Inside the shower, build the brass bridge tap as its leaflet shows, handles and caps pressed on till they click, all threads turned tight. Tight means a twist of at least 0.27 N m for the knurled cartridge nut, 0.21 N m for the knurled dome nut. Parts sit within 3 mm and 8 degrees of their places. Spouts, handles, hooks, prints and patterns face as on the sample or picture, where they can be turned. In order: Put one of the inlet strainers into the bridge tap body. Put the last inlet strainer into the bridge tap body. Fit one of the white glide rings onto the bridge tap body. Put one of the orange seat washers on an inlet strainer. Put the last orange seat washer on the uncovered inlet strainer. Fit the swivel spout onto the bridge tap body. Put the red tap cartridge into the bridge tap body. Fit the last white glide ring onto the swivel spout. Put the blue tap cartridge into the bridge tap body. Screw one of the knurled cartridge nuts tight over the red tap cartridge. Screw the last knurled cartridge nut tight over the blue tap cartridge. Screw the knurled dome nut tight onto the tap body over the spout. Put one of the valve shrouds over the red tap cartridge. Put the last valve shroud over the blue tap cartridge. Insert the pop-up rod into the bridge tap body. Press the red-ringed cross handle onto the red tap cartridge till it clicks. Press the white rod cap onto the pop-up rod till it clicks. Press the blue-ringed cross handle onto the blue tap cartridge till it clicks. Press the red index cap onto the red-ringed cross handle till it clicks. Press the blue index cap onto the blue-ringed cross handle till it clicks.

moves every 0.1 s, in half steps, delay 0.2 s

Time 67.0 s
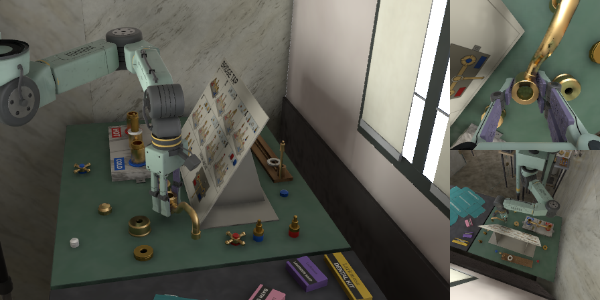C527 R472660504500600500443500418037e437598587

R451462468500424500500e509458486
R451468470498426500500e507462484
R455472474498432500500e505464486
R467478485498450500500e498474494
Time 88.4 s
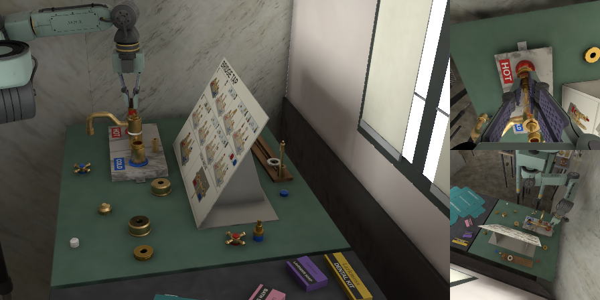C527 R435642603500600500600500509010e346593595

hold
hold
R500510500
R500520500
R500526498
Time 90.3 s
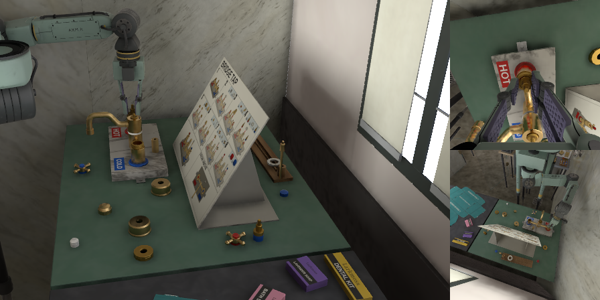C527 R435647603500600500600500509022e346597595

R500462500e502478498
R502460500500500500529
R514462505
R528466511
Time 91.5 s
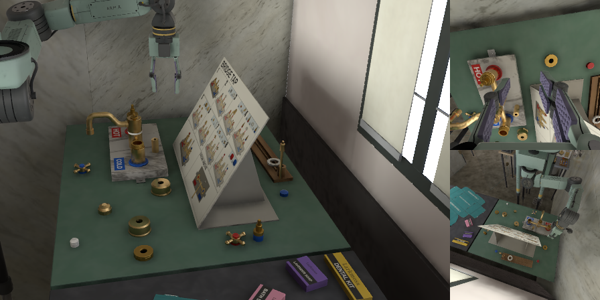C527 R462632612499600500600501509051e374587602

R611516523
R607516525e611506485
R607516521502502498500e613506477
R610516513e615510469
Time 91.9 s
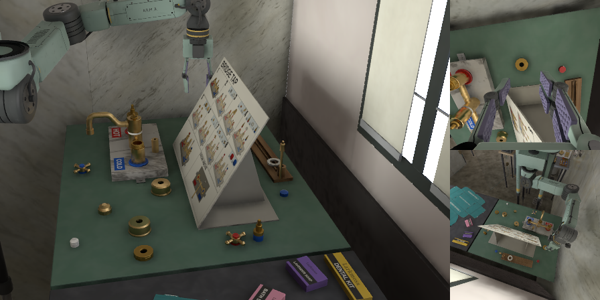C527 R485635617499600499600501509051e398588602

R606520493e610514463
R603520470e602512456
R591522444e580510459
R575522423e562506467
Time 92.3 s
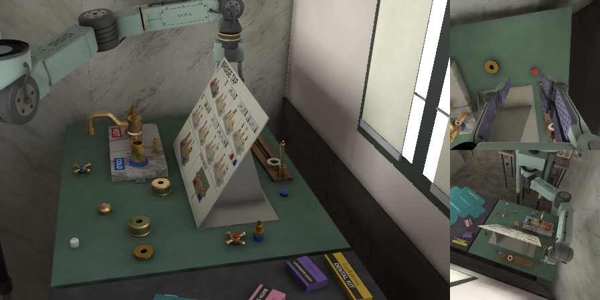C527 R507638618499600499600501508051e422589595

R560520411
R550518402
R543518398
R539520398e531506479
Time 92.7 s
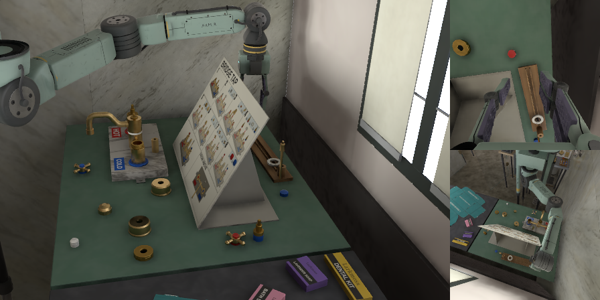C527 R524642604499600500600501508051e435591587

R533522397e529506479
R531522393e529506477
R524522405e531508477
R522524415e529510477
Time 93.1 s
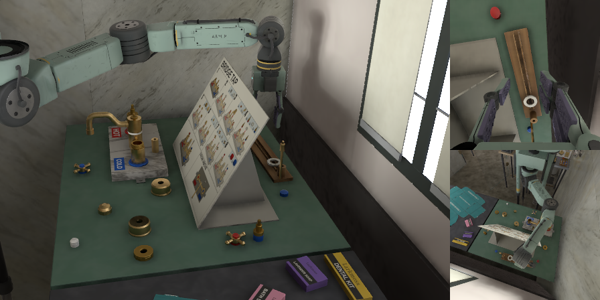C527 R532646582500600501600500508051e442593583

R515524439e523510483
R510520462
R503518484
R500520494
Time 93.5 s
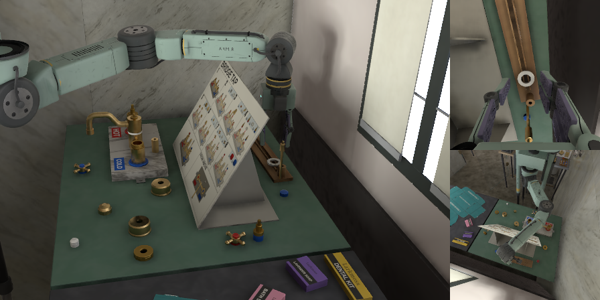C527 R536651564500600501600500508051e447595578

R500514500
hold
R500500500
hold
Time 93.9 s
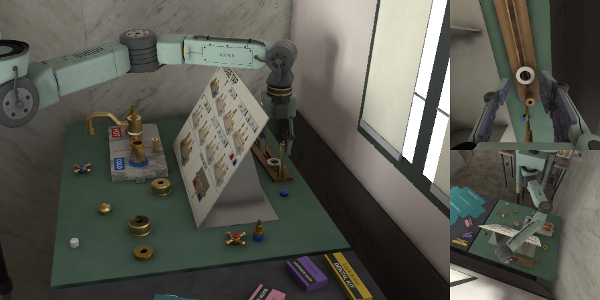C527 R537655562500600500600500508051e448597578

hold
Re500470496
Re500448492
Re499436488
Re503438482
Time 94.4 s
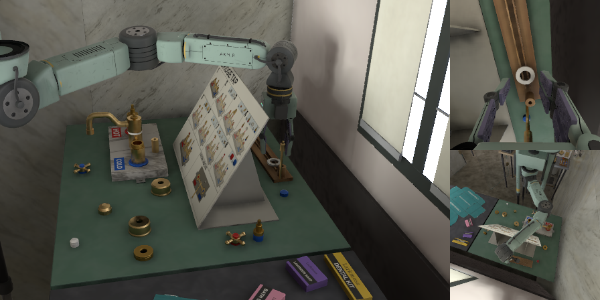C527 R537655562500600500600500508051e448595578

Re505436476
Re505442474
Re505444470
Re507448466
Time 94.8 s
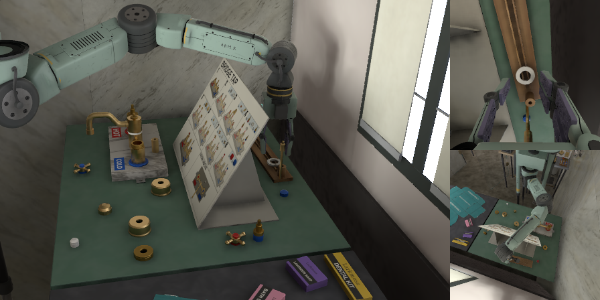C527 R537655562500600501600500508051e448582574

Re510450462
Re510454460
Re512460458
Re512470464
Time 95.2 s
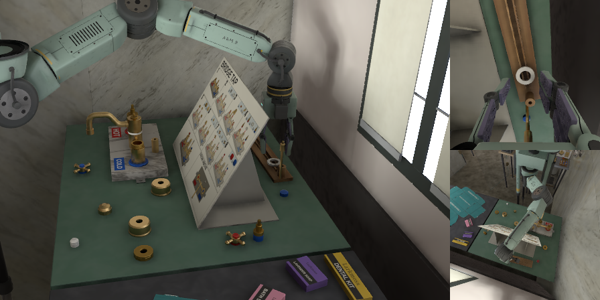C527 R537655562500600500600500508051e449571568

hold
hold
hold
R500508502
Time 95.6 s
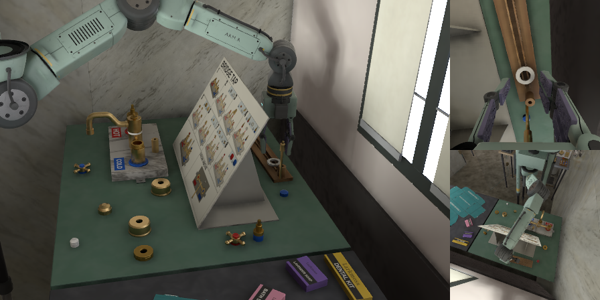C527 R537655562500600500600500508051e451565561

R500516502
R500530502e503526516
R500538500e503536524
R500534502e501530520
R500522502e503520512
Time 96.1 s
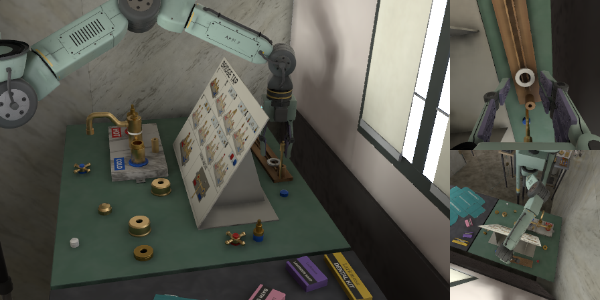C527 R537658563500600500600500508051e451567562

R500510500
hold
hold
R500500500500500500483
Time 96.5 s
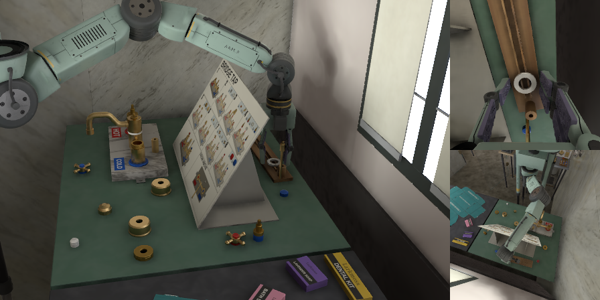C527 R537663563500600500600500508051e451572565

hold
hold
hold
hold
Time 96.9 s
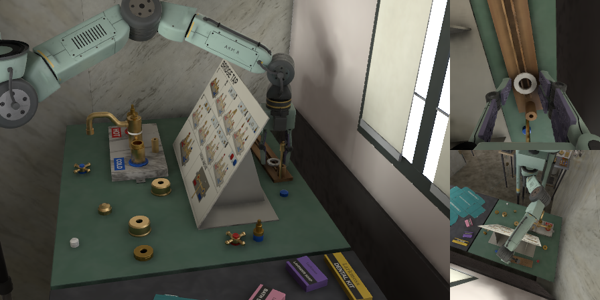C527 R537663563500600500600500508044e451572565

hold
R500500500500500500494
hold
hold
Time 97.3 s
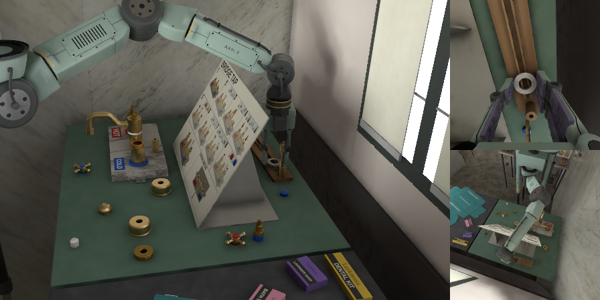C527 R537663563500600500600500508037e451572565

hold
hold
R500492500
R500484500e496502508
R500474500e493504512
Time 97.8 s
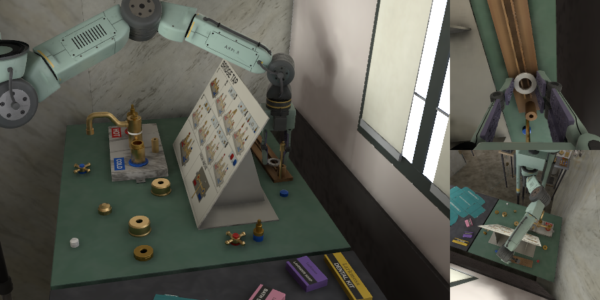C527 R537663563500600500600500508037e451572565

R500470500e491504514
R500472500e496502510
R500480500e496504508
R500490500
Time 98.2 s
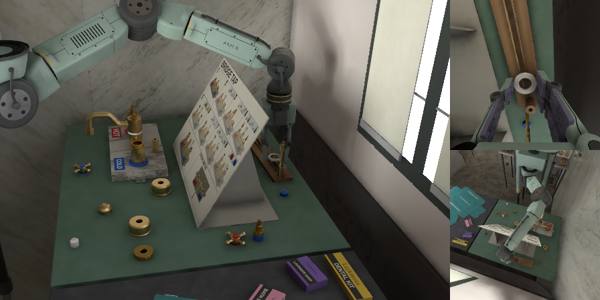C527 R537659563500600500600500508037e450572567

hold
hold
hold
R500488500
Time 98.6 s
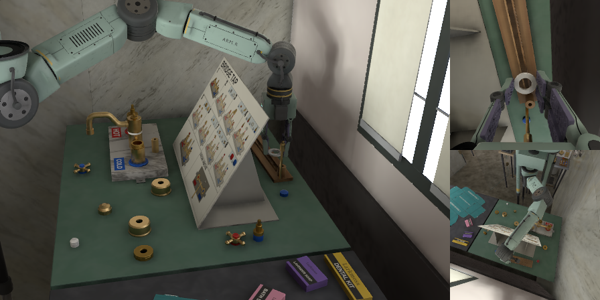C527 R537656563500600500600500508037e449572569

R500478500
R500472504e496502508
R498474510e493508514
R491470530e485510523
R486458549e477512531
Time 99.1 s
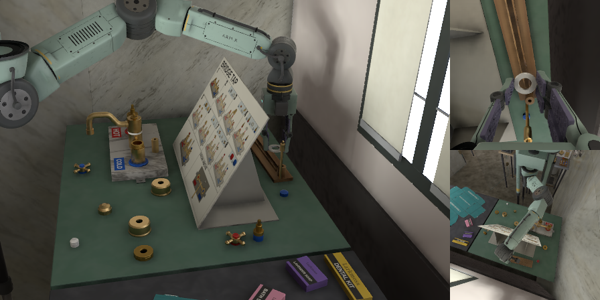C527 R537652563500600500600500508037e448572569

R477446571e470510537
R472442585e468510537
R466440593
R462444592500498502500
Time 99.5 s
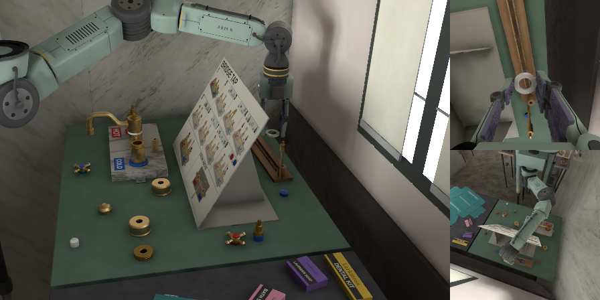C527 R535645570500600500600500508037e444574575

R456444592
R452448588
R444452588
R434456583
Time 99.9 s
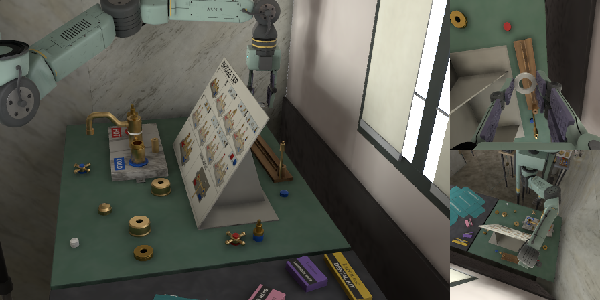C527 R526631591500600500600500509037e436573581

R419462573500498500500
R405472556e414492542
R394486533e396498545
R389498513e386506543
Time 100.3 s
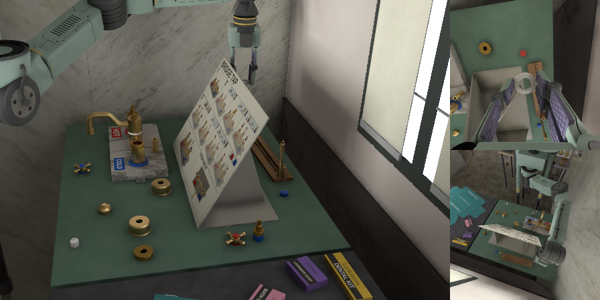C527 R513622609500600500600500509037e425570587

R390504489e384510535
R389508473498498502500e383506525
R394512457e387494511
R396516445e394508507
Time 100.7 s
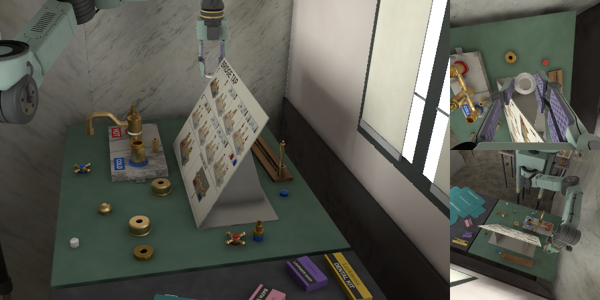C527 R490620613501600501600499510037e401570596

R401516436e402522506
R405516432
R411514428498498502500
R413516424e417504484
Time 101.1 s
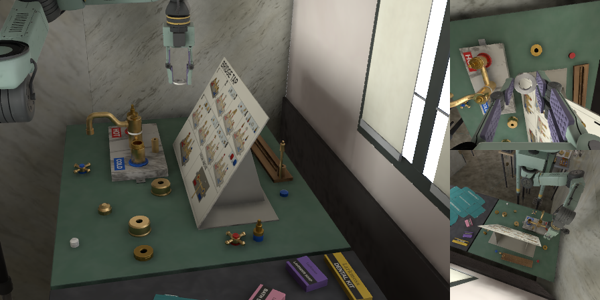C527 R468623602500600501599499510037e378572598

R417520426e423502481
R423524433e429508481
R446528452e450512488
R465534466e470512493
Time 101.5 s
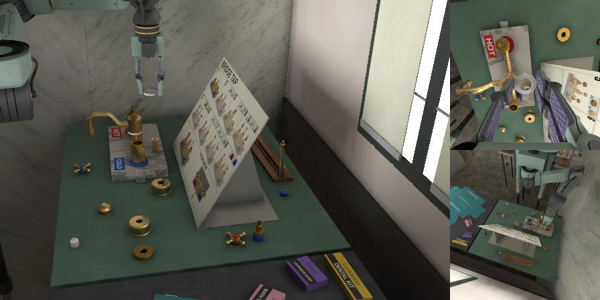C527 R449626588500600501599500511037e359573595

R485532483
R496526494
R500514498
hold
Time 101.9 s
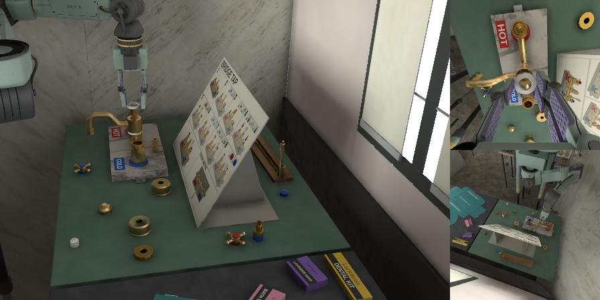C527 R441632581500600500599500511037e352576593

hold
hold
R500506502
R500514500
R500520500
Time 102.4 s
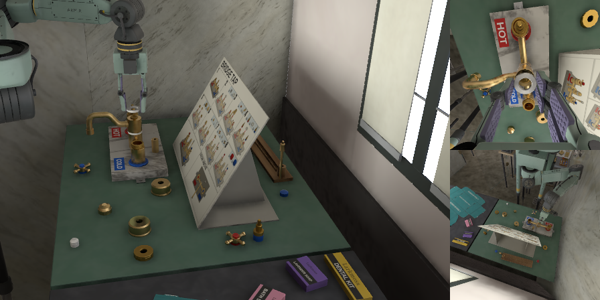C527 R441634580500600500599500511037e352577593

R500520500
R500520500
R500516500
R498510500
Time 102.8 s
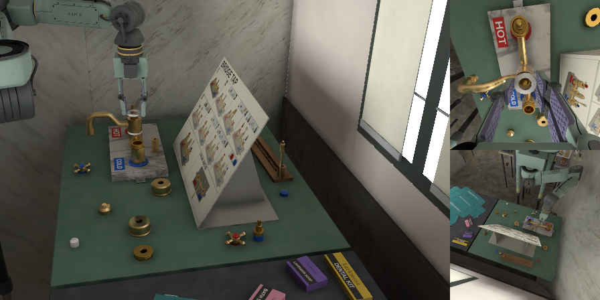C527 R441638580500600500599500511037e352579594

hold
hold
hold
R500500500500500500511
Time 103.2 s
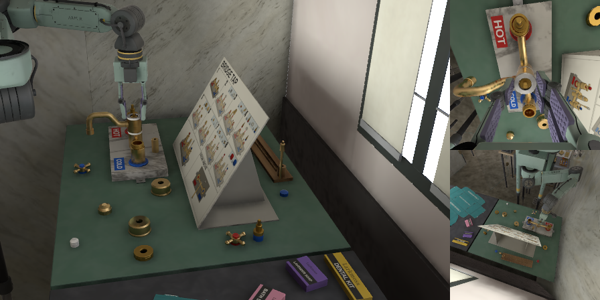C527 R441640580500600500599500511037e352580594

hold
hold
hold
hold
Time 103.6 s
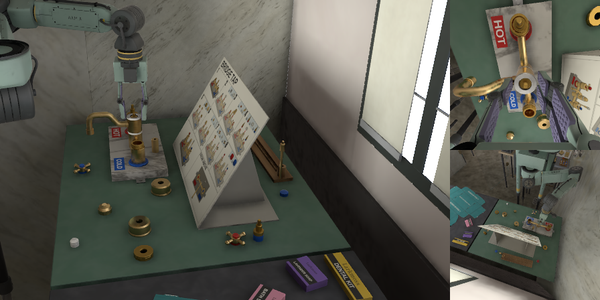C527 R441640580500600500599500511046e352580594

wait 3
R500490500e500488496
R502478498
R502474496500502500500
R507478488500506500479
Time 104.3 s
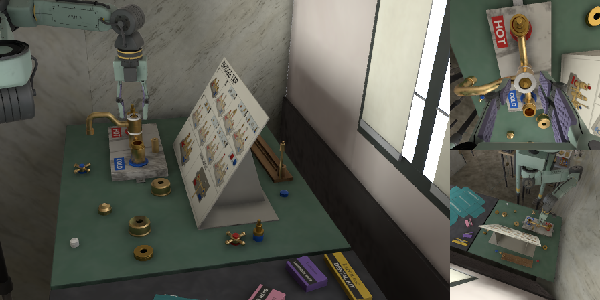C527 R441639580500600500599500511048e352579594

R515482471500516500500
R528484447500528500500e542490512
R539486426500540500500e563488517
R546490412500548500500e583488518
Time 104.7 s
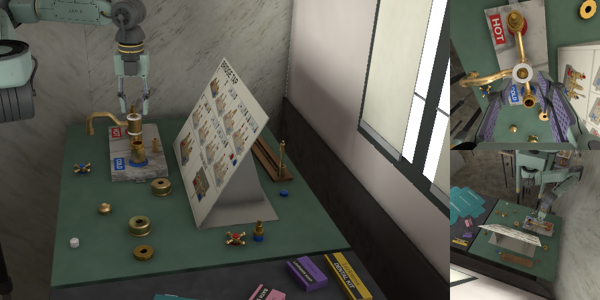C527 R443634576500600500600500503040e354577594

R550492402498554500500e595490518
R552496402498554500500e603494515
R550498402498552500500e608494509
R550498402500552500500e614494501
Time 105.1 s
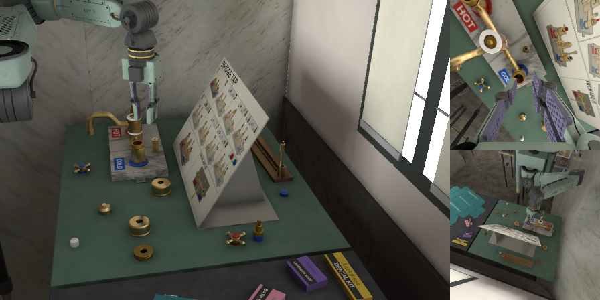C527 R453632557499600500595501468027e370574598

R552498400500552500500e620494493
R552500402498552500500e619496485
R552500402498552498500e617498477
R552500404498552498500e614498467
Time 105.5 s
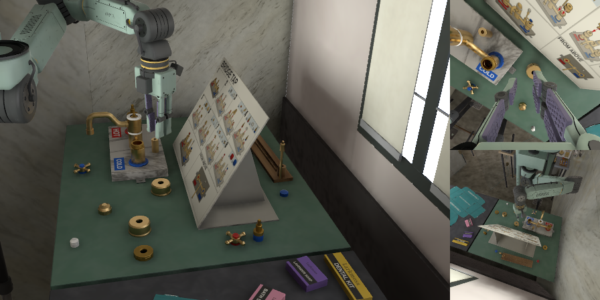C527 R463631537499600501576501435027e394573598

R554500402498552500500e616502459
R554500406498552500500e610506451
R556502404498554498500e609510445
R558504408500552498500e601512438
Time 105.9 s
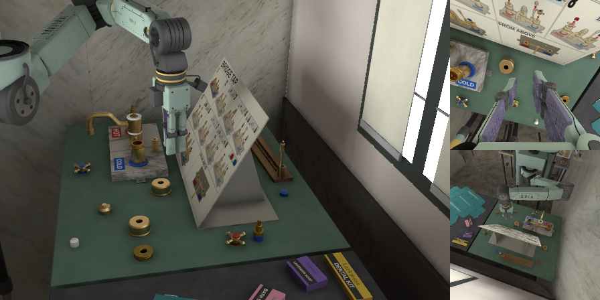C527 R474631516499600500547501412027e419572591

R560504409500552498500e595514434
R562506411498552500500e587516430
R568508413498552498500e581518425
R574512417498552498500e575524423
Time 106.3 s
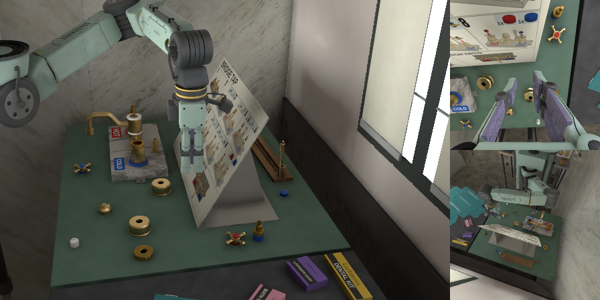C527 R486632497499600501510501401027e441574578

R579518427500552498500e567528423
R587524438498552498500e559530425
R594534462498552498500e547538440
R597542488498552498500e534540455
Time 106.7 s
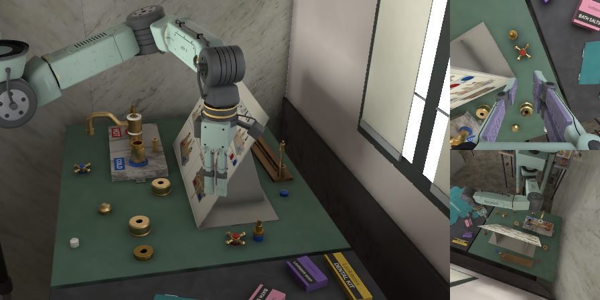C527 R502635480499600501472500404027e457579561

R587550516500550498500e523540473
R575552533500544498500e512538491
R549544534498534498500
R529538527498524498500
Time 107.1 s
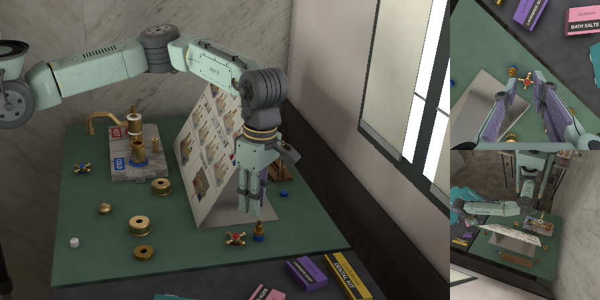C527 R520644478499600501439500420027e466586550

R513530515500512498500
R506524508
R500514502
hold
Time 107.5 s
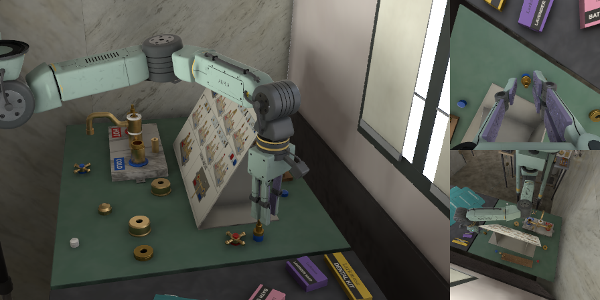C527 R525651482499600500428499430027e467592550

hold
hold
R498508504500506500500e500538508
R498510506e500552510
R498508506500504500500
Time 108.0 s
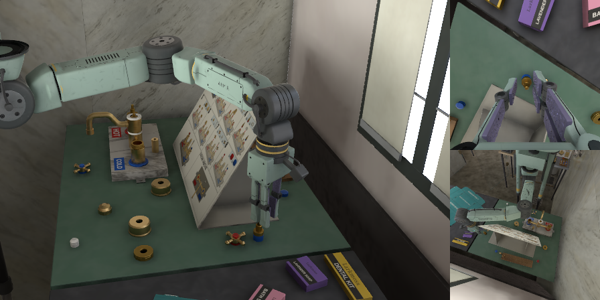C527 R525653482499600500428500430027e467593550

hold
hold
hold
R498506500500488500500
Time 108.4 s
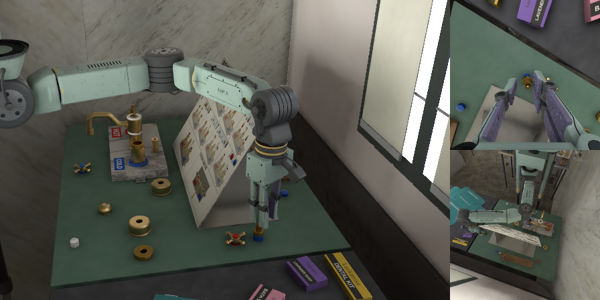C527 R525654483500600500426500433027e467600552

R494514502500480498500
R490526504500482498500
R488532507500488500500
R488530505
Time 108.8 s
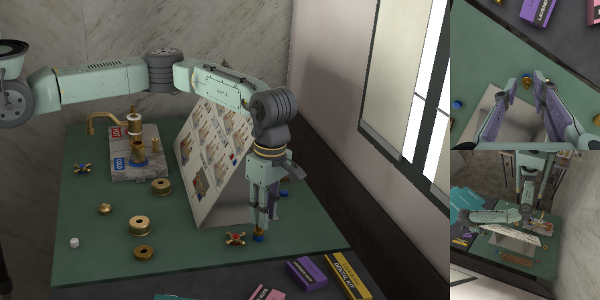C527 R524655483500600500431500428027e466600552

R492522506
hold
hold
R500500500
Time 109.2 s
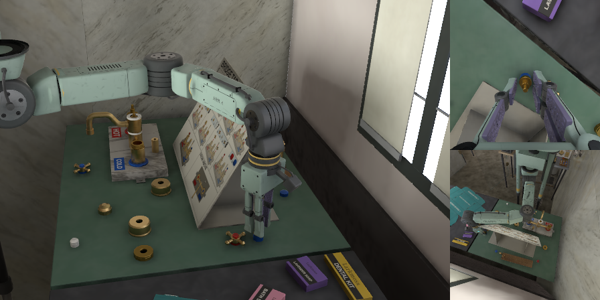C527 R522661484500600500435500424027e465604554

R500500500500500500473
hold
hold
hold
hold
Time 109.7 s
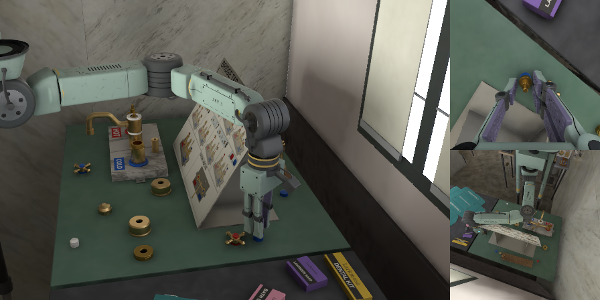C527 R522662484500600500435500424024e465604555

hold
hold
hold
hold
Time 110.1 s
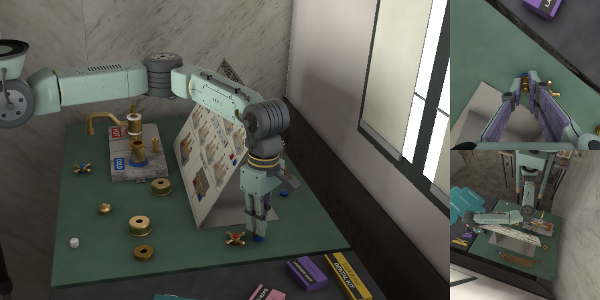C527 R522662484500600500435500424011e465604555

hold
hold
hold
R496490494
